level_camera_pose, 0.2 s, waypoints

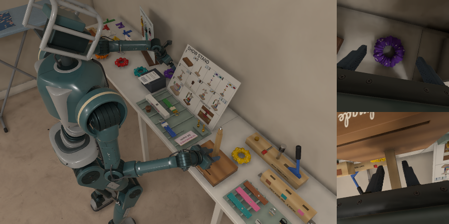R 205 1081 752, 71 51 49, -57 0 82, 40. L 3 1068 1416, 38 89 26, 57 0 -83, 110. Base. Camera 1932, 0 72 69, 100 1 0
R551770438571551549443500582040 L501767604538589526557500417110 B500500500

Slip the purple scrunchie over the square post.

hold
